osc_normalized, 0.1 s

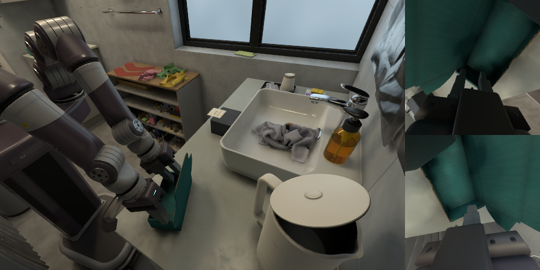R 603 -99 61, 40 4 -91, 91 11 41, 0. L 572 45 53, 41 14 -90, -82 -38 -43, 32. Base. Camera 816 -295 559, -28 71 -64, 95 31 -7

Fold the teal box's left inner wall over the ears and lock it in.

[0.000, 0.000, 0.000, 0.000, 0.000, 0.000, 1.00, 0.005, -0.004, 0.013, -0.051, -0.014, 0.070, 0.34, 0.000, 0.000, 0.000]
